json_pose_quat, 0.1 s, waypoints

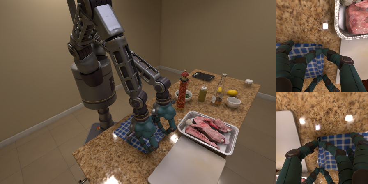R 466 -644 951, 8 -7 -99, -71 70 -10, 0, tips 0 -29 231, 37 125 232, 0 -3 231, -37 125 232. L 600 -524 956, 8 -7 -99, 70 -70 11, 0, tips 0 17 232, 37 -125 232, 0 -10 235, -37 -125 232. Camera 466 -1155 1679, -4 84 -53, 100 1 -6
{"right": {"position": [0.466, -0.644, 0.951], "rotation": [0.022, -0.385, 0.921, -0.047], "gripper": 0.000, "thumb": [0.000, -0.029, 0.231], "index": [0.037, 0.125, 0.232], "middle": [0.000, -0.003, 0.231], "ring": [-0.037, 0.125, 0.232]}, "left": {"position": [0.600, -0.524, 0.956], "rotation": [0.049, 0.922, 0.383, 0.023], "gripper": 0.000, "thumb": [0.000, 0.017, 0.232], "index": [0.037, -0.125, 0.232], "middle": [0.000, -0.010, 0.235], "ring": [-0.037, -0.125, 0.232]}}

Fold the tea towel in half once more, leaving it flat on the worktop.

{"right": {"position": [0.472, -0.650, 0.951], "rotation": [0.017, -0.386, 0.921, -0.047], "gripper": 0.031, "thumb": [0.000, -0.033, 0.231], "index": [0.037, 0.158, 0.212], "middle": [0.000, 0.031, 0.235], "ring": [-0.037, 0.159, 0.211]}, "left": {"position": [0.604, -0.529, 0.956], "rotation": [0.042, 0.922, 0.383, 0.020], "gripper": 0.030, "thumb": [0.000, 0.033, 0.232], "index": [0.037, -0.157, 0.212], "middle": [0.000, -0.031, 0.235], "ring": [-0.037, -0.158, 0.212]}}
